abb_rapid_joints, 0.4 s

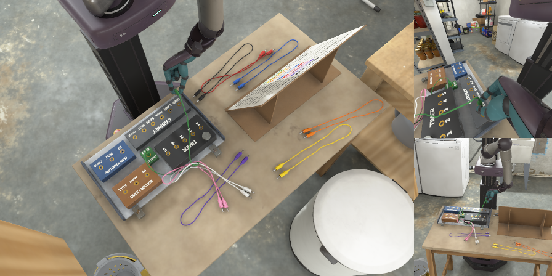R joints -28 63 14 122 122 -55 66, 289 26 127, 44 -39 -81, -71 -71 -4, 1, tips 14 35 125, 16 57 127, 7 45 63, -10 43 56, -22 42 51. Torso joints 868. Base. Camera 845 -233 1149, -33 21 -92, 63 77 -5
MoveAbsJ [-27.9,62.7,14.4,122.4,122.2,-55.3,66.2], vmax, fine, tool0;
g_MoveTo 0.8;
Set_thumb [13.7,35.2,125.2];
Set_index [15.9,57.0,126.8];
Set_middle [6.7,45.0,63.0];
Set_ring [-10.3,43.2,56.0];
Set_little [-22.3,42.0,51.1];
Set_torso [867.6];
Set_base [0.0,0.0,0.0];

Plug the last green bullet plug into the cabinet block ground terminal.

MoveAbsJ [-29.8,73.0,12.8,115.8,119.9,-53.8,67.3], vmax, fine, tool0;
g_MoveTo 0.0;
Set_thumb [16.1,45.4,122.9];
Set_index [16.8,47.6,123.4];
Set_middle [6.7,44.0,65.0];
Set_ring [-10.3,42.2,58.0];
Set_little [-21.1,40.8,53.3];
Set_base [0.2,0.0,0.0];
